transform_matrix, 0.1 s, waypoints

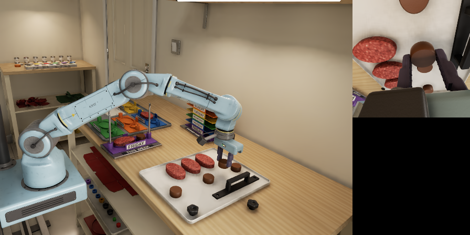R 581 -411 66, -1 1 -100, 0 -100 -1, 37. Base. Camera -85 -985 546, 57 74 -36, 80 -60 6
matrix: 1.000 -0.004 -0.008 0.581 -0.004 -1.000 0.005 -0.411 -0.008 -0.005 -1.000 0.066; gripper: 0.037
base: 0.000 0.000 0.000

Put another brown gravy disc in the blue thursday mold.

matrix: 0.956 -0.294 -0.002 0.595 -0.294 -0.956 0.008 -0.309 -0.004 -0.007 -1.000 0.096; gripper: 0.029
